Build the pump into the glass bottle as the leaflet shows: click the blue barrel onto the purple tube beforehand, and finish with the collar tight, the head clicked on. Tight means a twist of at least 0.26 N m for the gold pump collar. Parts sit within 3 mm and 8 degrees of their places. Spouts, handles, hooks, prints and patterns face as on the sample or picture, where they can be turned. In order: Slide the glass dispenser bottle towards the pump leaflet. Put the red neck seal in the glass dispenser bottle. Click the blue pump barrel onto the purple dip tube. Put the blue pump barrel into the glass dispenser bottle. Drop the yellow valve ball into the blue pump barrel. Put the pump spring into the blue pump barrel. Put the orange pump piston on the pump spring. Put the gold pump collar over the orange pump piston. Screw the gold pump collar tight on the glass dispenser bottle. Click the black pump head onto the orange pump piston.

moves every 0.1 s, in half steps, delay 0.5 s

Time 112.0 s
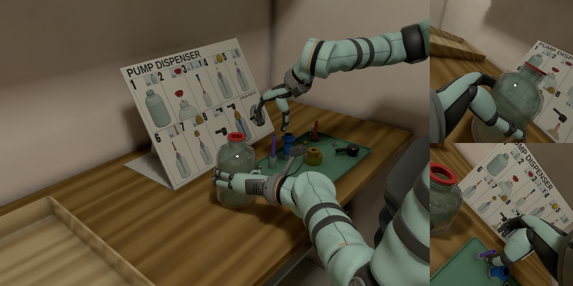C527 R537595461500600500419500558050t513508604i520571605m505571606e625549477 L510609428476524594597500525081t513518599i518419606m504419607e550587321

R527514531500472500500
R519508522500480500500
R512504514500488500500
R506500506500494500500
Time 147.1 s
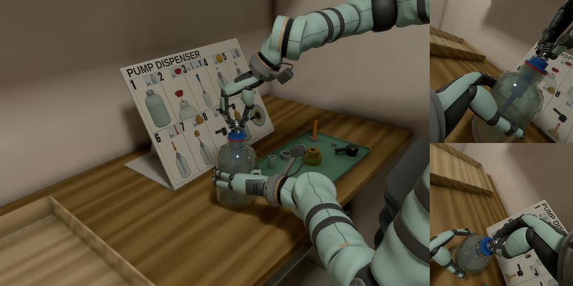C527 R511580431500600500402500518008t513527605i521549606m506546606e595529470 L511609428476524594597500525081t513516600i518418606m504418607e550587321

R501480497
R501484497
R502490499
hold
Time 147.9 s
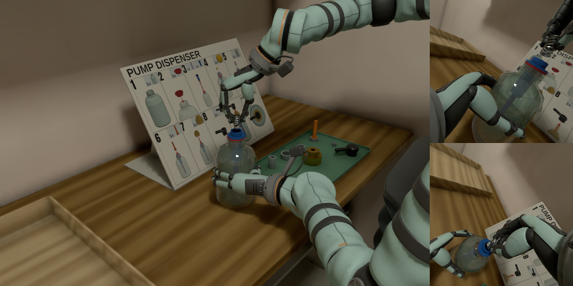C527 R511576431500600500402500518008t513526605i521548606m506546605e595526470 L510609428476524594597500525081t513516600i518418606m504418607e550587321

R501506497
R501506497
R501508497
R502508499
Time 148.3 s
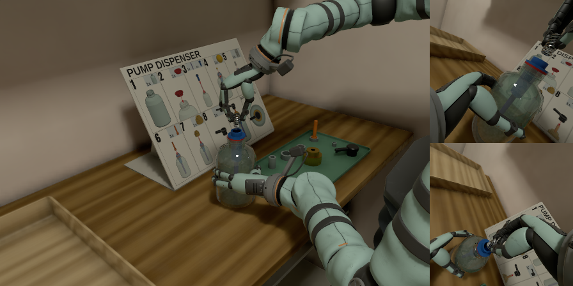C527 R511576431500600500402500518008t513526605i521548606m506546605e595526471 L510609428476524594597500525081t513516601i518418606m504418607e550587321

R503508501
R502512499
hold
hold
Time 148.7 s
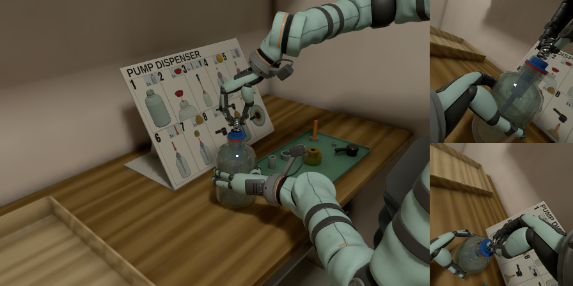C527 R511579430500600500402500518008t513526605i521548606m506546605e594527470 L510609428476524594597500525081t513516601i518418606m504418607e550587321

hold
R502500499
R503494498
R503488496
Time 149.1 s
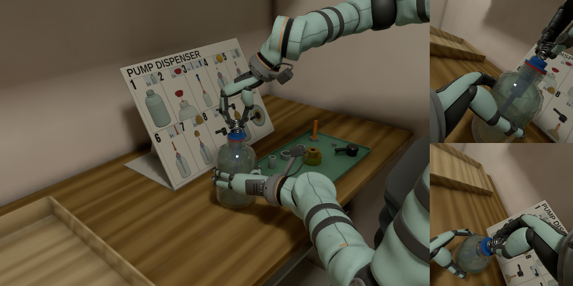C527 R511580431500600500402500518008t512526605i520548606m506546606e595528470 L510609428476524594597500525081t513516601i518418606m504418607e550587321

R501482497
R502480499
R502484499
R502490499
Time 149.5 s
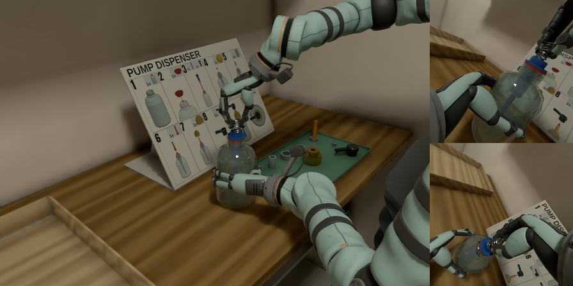C527 R511580431500600500402500518008t512526605i521548606m506546606e595528470 L510609428476524594597500525081t513516601i518418606m504418607e550587321

hold
hold
hold
R501502497
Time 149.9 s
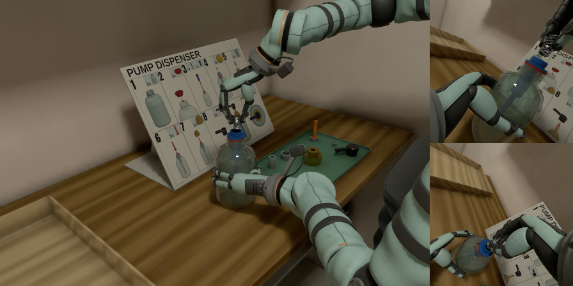C527 R511576431500600500402500518008t513526605i521548606m506546605e594526470 L510609428476524594597500525081t513516601i518418606m504418607e550587321

R501508497
R501508497
R499506498
R500506500
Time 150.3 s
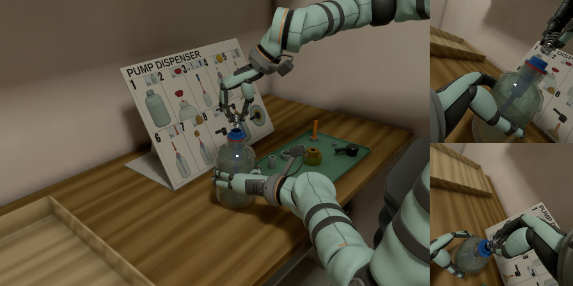C527 R511576431500600500402500518008t513526605i521548606m506546605e594526470 L510609428476524594597500525081t513516601i518418606m504418607e550587321

R502506499
R502508499
R502512499
hold
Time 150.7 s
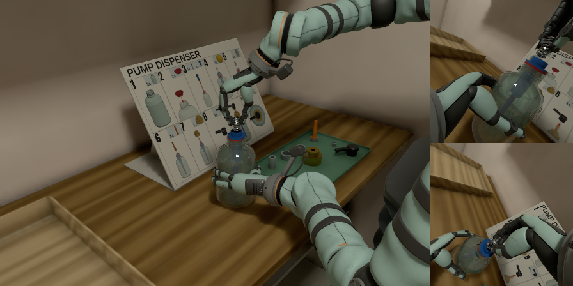C527 R511578430500600500402500518008t513526605i521548606m506546605e594527470 L510609428476524594597500525081t513516601i518418606m504418607e550587321

R502506499
hold
hold
R502498499
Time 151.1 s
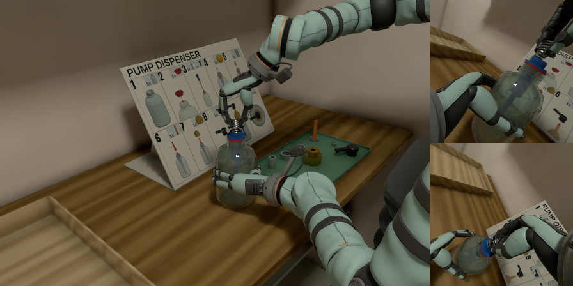C527 R511580430500600500402500518008t513526605i520548606m506546605e594528469 L510609428476524594597500525081t513515601i518418606m504418607e550587321

R502494499502500499500
R502494499510502497500
R502494499519502496500
R501496497523500496500
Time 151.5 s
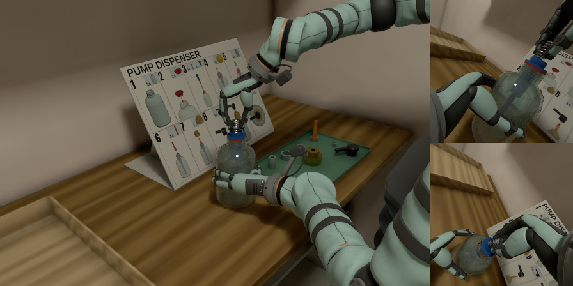C527 R511580430500600500402500518008t512526605i520548606m506546605e594529469 L510609428476524594597500525081t513516601i518418606m504418607e550587321

R501496497522498495500
hold
R503498498504500500500
hold
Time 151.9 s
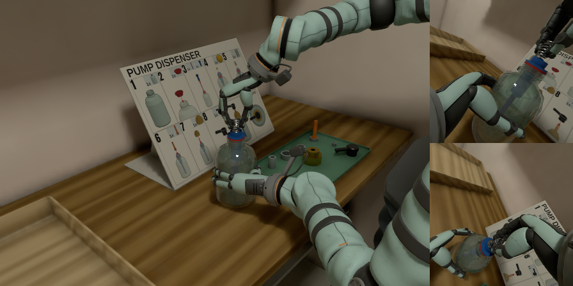C527 R511580431501600505402500519008t513526605i520548606m506546605e593528469 L510609428476524594597500525081t513516601i518418606m504418607e550587321

hold
R502496503489500501500
R502496503483500503500
R504500503488500502500
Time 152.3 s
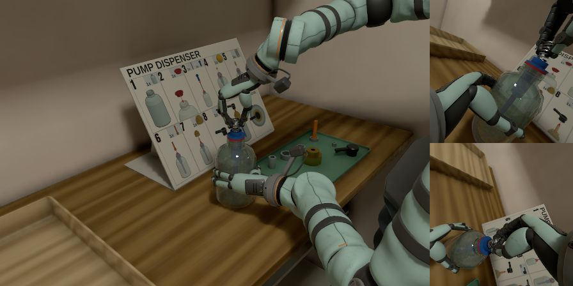C527 R511580431504598518402500518008t513526605i520548606m506546605e590526466 L510609428476524594597500525081t513516601i518418606m504418607e550587321

R503502501
R502504499
R502504499
R502504499
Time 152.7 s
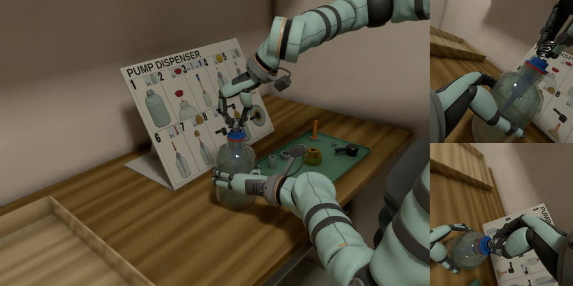C527 R511580431503599511402501519008t513526605i520548606m506546605e591526468 L510609428476524594597500525081t513516601i518418606m504418607e550587321

R502502499
R502500499
hold
hold
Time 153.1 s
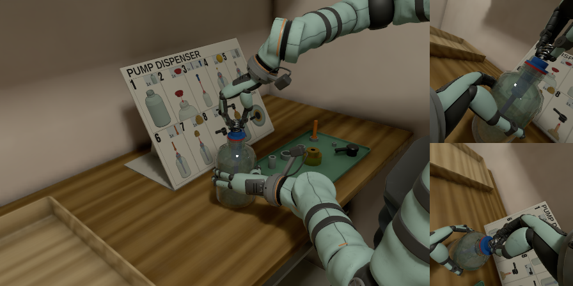C527 R511581431502600509402501518008t513526605i520548606m506546605e592528468 L510609428476524594597500525081t513516601i518418606m504418607e550587321

Rt502506498i499495498m500500499
Rt500499500i500499500m500499500
Ri500501500m500501500
Rt500499500i500502500m500502500
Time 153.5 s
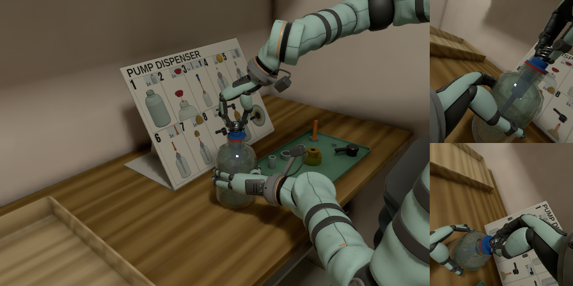C527 R511582431502600509402501518008t513526605i520548606m506546605e592528468 L510609428476524594597500525081t513516601i518418606m504418607e550587321

Rt500499500i500503500m500503500
Rt500498500i500504500m500504500
Rt501493499i500511499m500511500
Rt501489499i500518498m500515500
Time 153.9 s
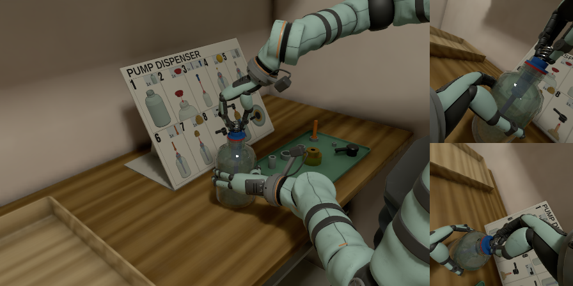C527 R511582431502600509402501518010t512524605i521548606m506546605e592528468 L510609428476524594597500525081t513516601i518418606m504418607e550587321

Rt500492499i499516498
Rt500497500i499507500
Ri500500501
Ri500497501
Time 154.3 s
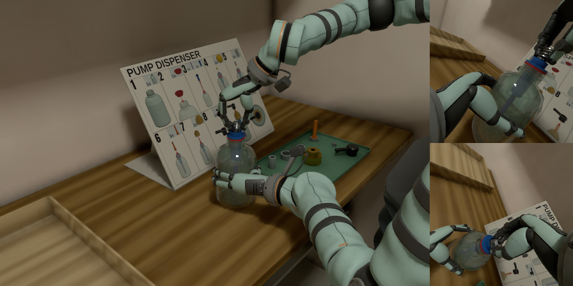C527 R511582431502600509402501518017t512521605i520552606m506551605e592528468 L510609428476524594597500525081t513516601i518418606m504418607e550587321

R502490499
R504478500
R514472513
R532472533
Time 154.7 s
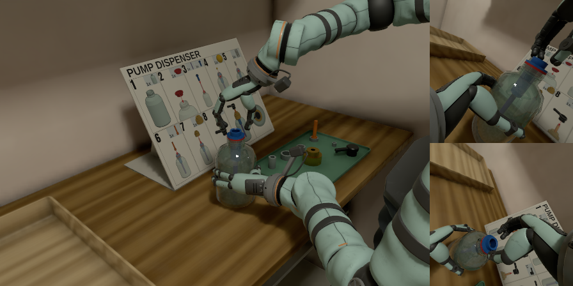C527 R511582431502600509402501518037t513514604i520566605m506563605e592528468 L510609428476524594597500525081t513516601i518418606m504418607e550587321

R549486551498500501500
R561510564496500500500
R568526572
R568530572497500499500e581506539
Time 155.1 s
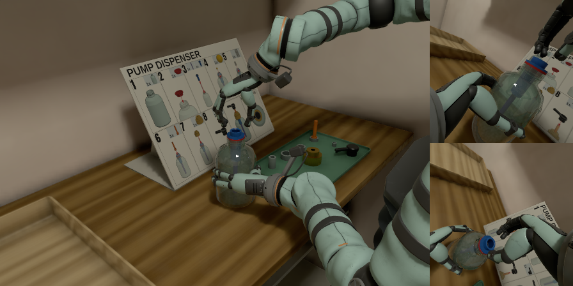C527 R512578433502600509402500518036t513515605i520564605m506563605e594526469 L510609428476524594597500525081t513516601i518418606m504418607e550587321

R565532571e580502533
R564532570498500501500e584506527
R565530567e581502521
R566530569497502499500
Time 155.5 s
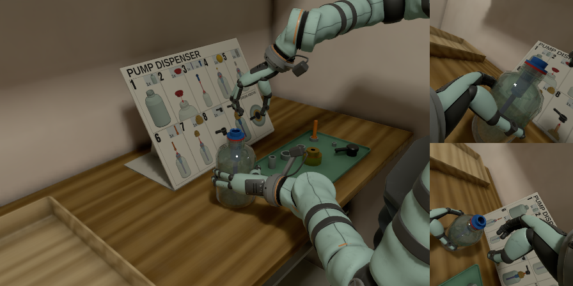C527 R523579444502600507402500518036t513515605i520564605m506563605e604526477 L510609428476524594597500525081t513516601i518418606m504418607e550587321

R564530570
R565530571498500501500
R564530570497500502500
R564530570
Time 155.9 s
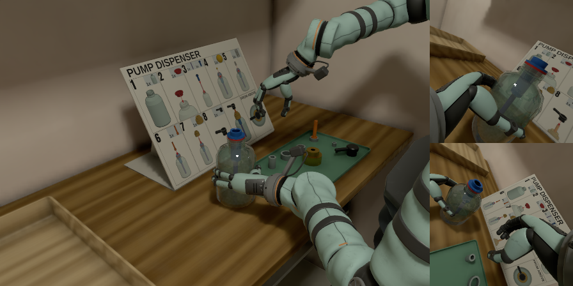C527 R537586460501600506402500518036t513515605i520564605m506563605e623527485 L510609428476524594597500525081t513516601i518418606m504418607e550587321

R566530569497500499500
R566530569
R562530566498500501500
R555526561498500501500
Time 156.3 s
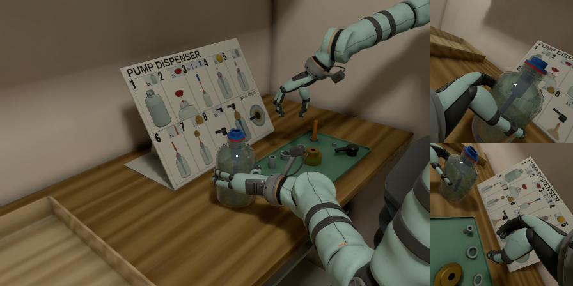C527 R554595478500600503402500519036t513515605i520564605m506563605e644526488 L510609428476524594597500525081t513516601i518418606m504418607e550587321

R545520548
R531512531
R516504516
R505500504
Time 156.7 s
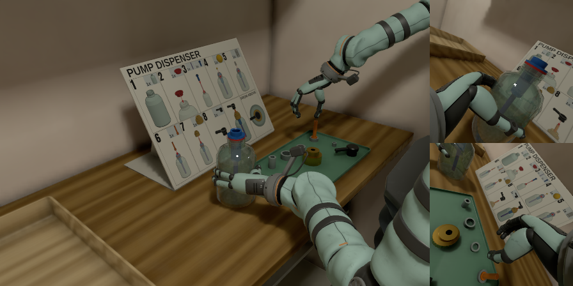C527 R566601492500600501402500519036t513515605i520564605m506563605e653523487 L511609428476524594597500525081t513516601i518418606m504418607e550587321

hold
R500496496
hold
hold
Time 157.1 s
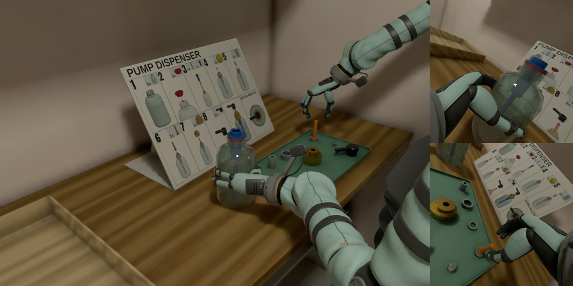C527 R575606503500600500402500519036t513515605i520564605m506563605e657521487 L511609428476524594597500525081t513516601i518418606m504418607e550587321

hold
R499496494
hold
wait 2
R499504498t500505500i500495500m499495500
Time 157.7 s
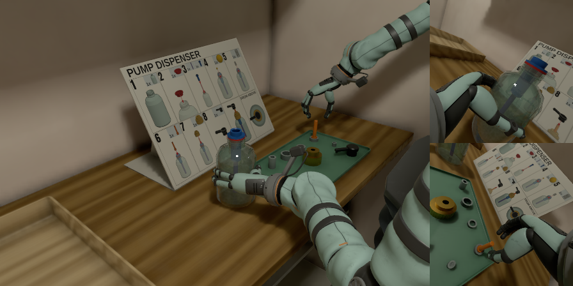C527 R575606503500600500402500519036t513515605i520564605m506563605e657521487 L511609428476524594597500525081t513516601i518418606m504418607e550587321

R498514497
R498528497t500505500i500495500m500495500
R497538499500500500500t500505500i500495500m500495500e479522500
R497540499t500505500i500495500m500495500
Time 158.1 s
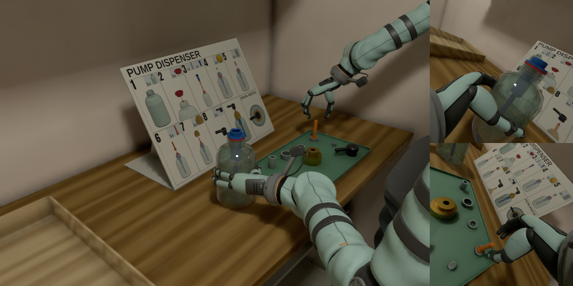C527 R575606502500600500402500519036t513515605i520564605m506563605e657521487 L510609428476524594597500525081t513516601i518418606m504418607e550587321

R499534498t500505500i500495500m500495500
R501526497t500505500i500495500m500495500
R501516497t500505500i500495500m500495500
Rt500505500i500495500m500495500
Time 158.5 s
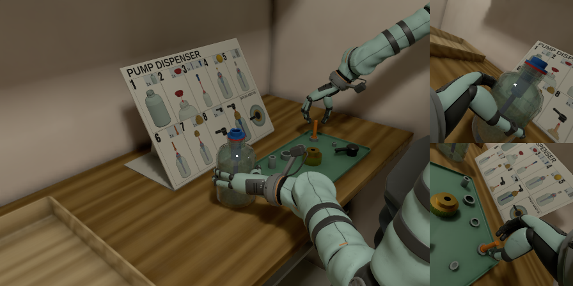C527 R575613502500600500402500519025t513520605i520558605m505558605e655525487 L511609428476524594597500525081t513516601i518418606m504418607e550587321

Rt500505500i500496500m500496500
Rt500505499i500498499m500498499
Rt500502500i500498500m500499500
Rt500503499m500498499
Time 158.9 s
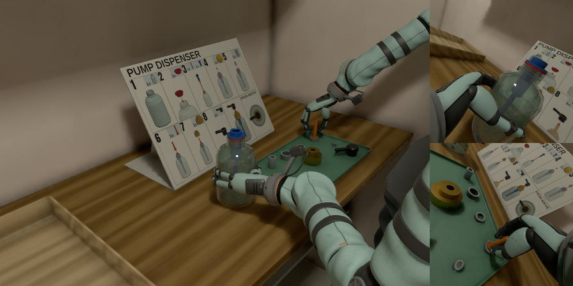C527 R574619502500600500402500519013t513526605i520552605m505552605e652529486 L510609428476524594597500525081t513516601i518418606m504418607e550587321

Rt500507498i499496499m500496499
Rt501509497i499496498m500495498
Rt500507497m500496498
Rt500507498
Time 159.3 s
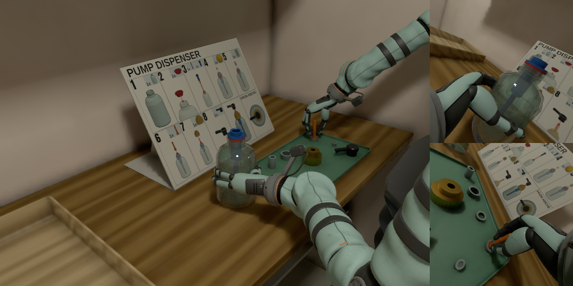C527 R575620502500600500402500519006t513530605i520548605m505549605e652529486 L511609428476524594597500525081t513516601i518418606m504418607e550587321

hold
Rt501510497i499495499m499496498
R501486497
R500470496
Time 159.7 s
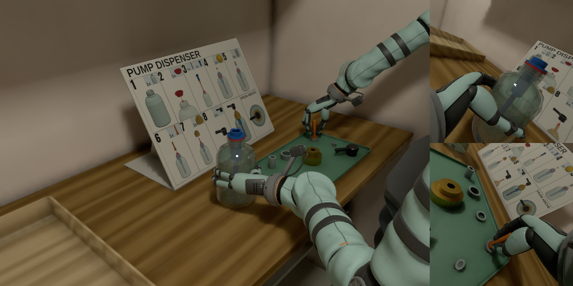C527 R575620502500600500402500519003t513531604i520547605m506547605e652529486 L510609428476524594597500525081t513516601i518418606m504418607e550587321

R493450488t500508497
R483436478t500506498i499496499m500497499
R465440458t500505498
R446452436t500505499i500497499
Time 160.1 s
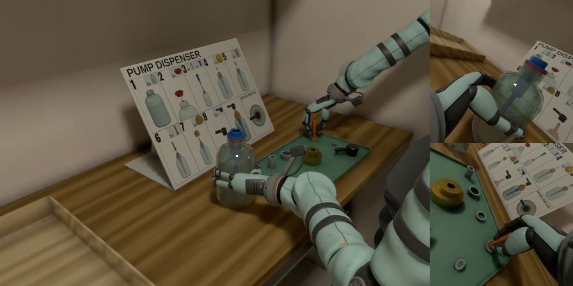C527 R575619502500600500402500519003t513532604i520547605m505547605e653529486 L510609428476524594597500525081t513516601i518418606m504418607e550587321

R439460428t500504499m501498500
R437460428i500498499
R437460428t500503499m500499500
R439460428i499499499
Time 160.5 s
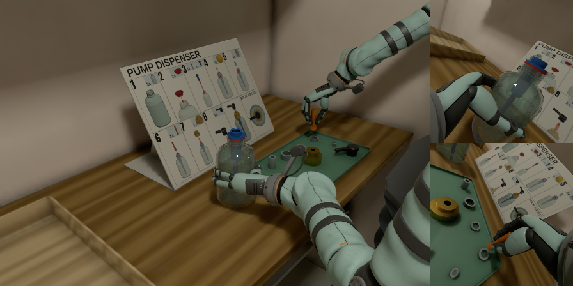C527 R570607497500600500402500519003t513531604i520547606m505547605e655524487 L511609428476524594597500525081t513516601i518418606m504418607e550587321

R441460428t500502499
R439460428m500499499e437498498
R439460428i500499500
R439460428t500506499i500497500m500498499
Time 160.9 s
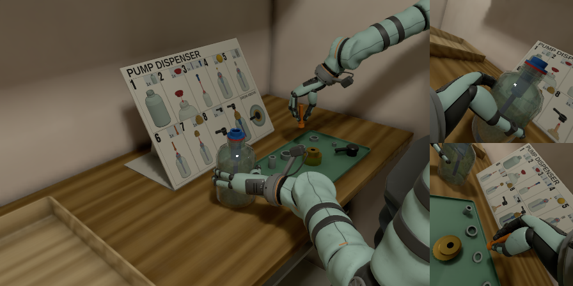C527 R556599482500600500402500519004t513531604i520547605m506547606e647527487 L510609428476524594597500525081t513516601i518418606m504418607e550587321

R438458427t501510497i499495499m500496498
R439460428t501510497m500495498
R439460428t501507497m500496498
R439460428t500505499i499497499m500497499
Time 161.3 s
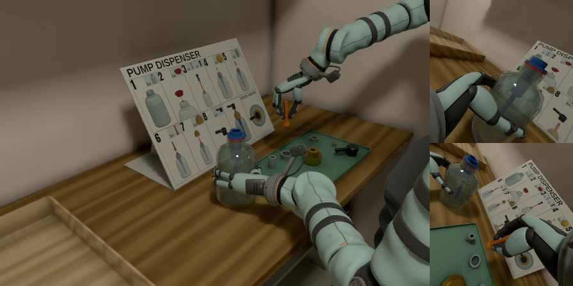C527 R543591467500600500402500519005t513530604i520548605m505547605e633527487 L510609428476524594597500525081t513516601i518418606m504418607e550587321

R440460430t500503499i500497499m500498499
R440460430
R445464434t500503499i500498499
R454470443t500502500m500499500
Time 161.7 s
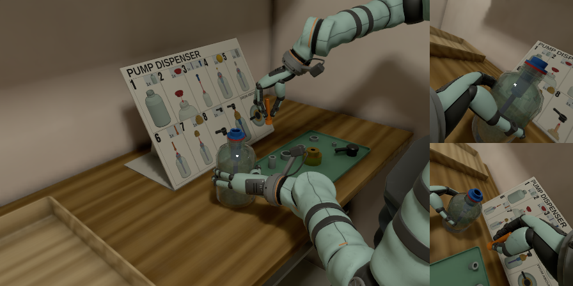C527 R530583453500600500402500519003t513532604i520547606m505547605e620527484 L510609428476524594597500525081t513516601i518418606m504418607e550587321

R471488464i499499500
R488506482
R497508495i500499500
R502502499t500502499
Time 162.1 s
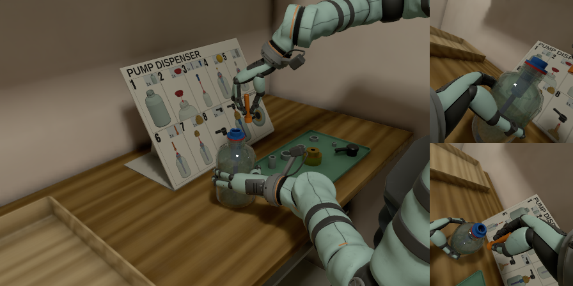C527 R515574436501600500402501519004t513531604i520547605m505547605e599524474 L510609428476524594597500525081t513516601i518418606m504418607e550587321

hold
hold
Rm500499500
hold
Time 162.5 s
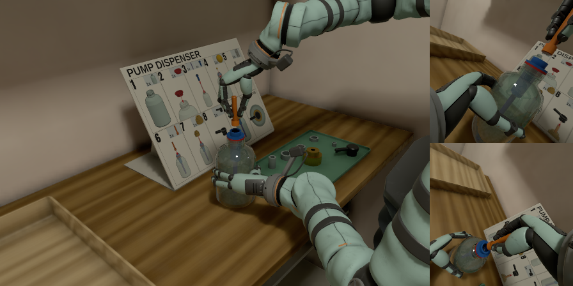C527 R511574431500600500402500519004t513530605i520547606m505547606e594525470 L510609428476524594597500525081t513516601i518418606m504418607e550587321

R503498501
Ri500500499m500499499
hold
hold
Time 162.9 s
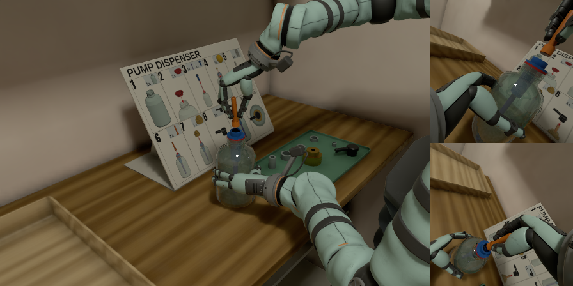C527 R511574431500600500402500519004t513530605i520547606m505547606e594525470 L510609428476524594597500525081t513516601i518418606m504418607e550587321

hold
R503500498502500503500t501505499i499497500m500497499
R505504497504500507500
R505506497504500507500
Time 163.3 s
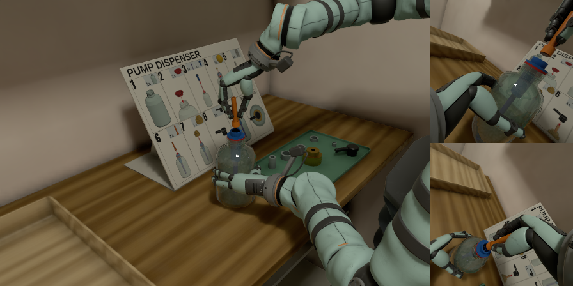C527 R511574431500600500402500519005t513530605i520547605m505547606e594525470 L510609428476524594597500525081t513516601i518418606m504418607e550587321

R505508497504500507500m500498499
R503508498
R503506501503500501500t500503499m500499499e500500500
R502510499i499498499e499500498
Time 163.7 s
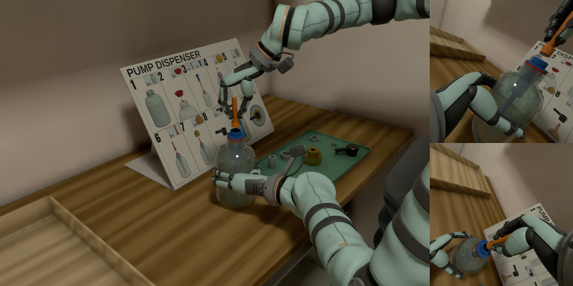C527 R511575431498600501402498519004t513531604i520547605m505547605e594525470 L510609428476524594597500525081t513516601i518418606m504418607e550587321

R502514499t500502499m500499500
R502518499i500499499
R503520501m500500501
R503514501
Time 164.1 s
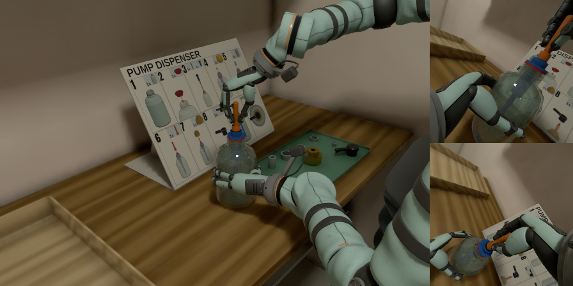C527 R512577431495600504402494519004t513531605i520547606m506547605e596528471 L510609428476524594597500525081t513516601i518418606m504418607e550587321

Rt500503500
R502498499t500504499i499498499m500499499
hold
Rt500502499
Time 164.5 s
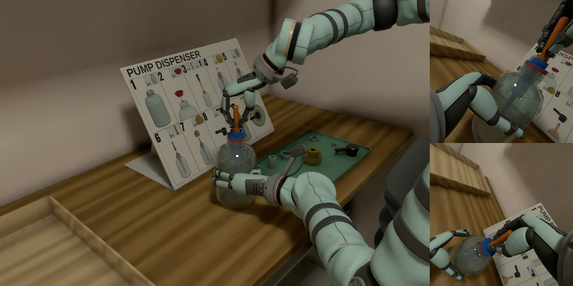C527 R512581431495600505402494519004t513530604i520548605m506547605e595529470 L510609428476524594597500525081t513516601i518418606m504418607e550587321

Rt500501500i500499500m500500501
R501500502t500499500i501500500
Rt500498500i500501500m500502500
Rt500498500i500502500m500503500
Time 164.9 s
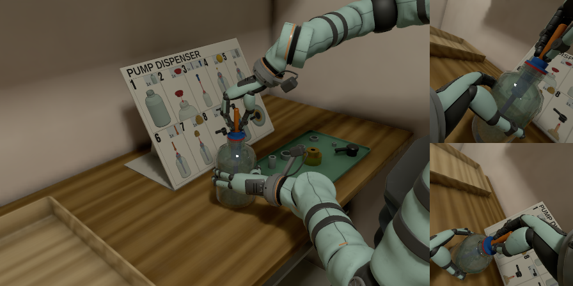C527 R512582431495600504402494518004t513531605i520548605m506547605e596530470 L510609428476524594597500525081t513516601i518418606m504418607e550587321

Rt500497500i500503500m500504500
Rt500494500i500506500m500508500
Rt499487500i500511500m500515499
Rt499479499i500515500m499521498
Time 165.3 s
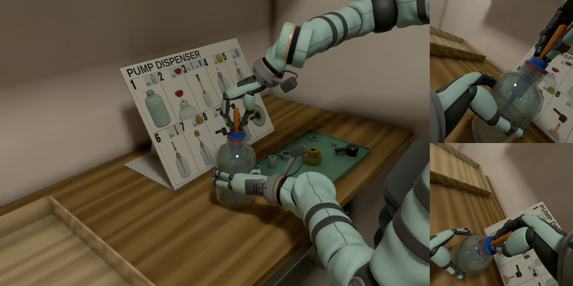C527 R512582431495600504402494518006t513530605i521548605m506547606e596530470 L510609428476524594597500525081t513515601i518418606m504418607e550587321

Rt500475498i500518500m500518499
R502494499t500481499i500519500m500516500
R502482499t500484500i499519500m500515501
R502466499t500489501m500513501
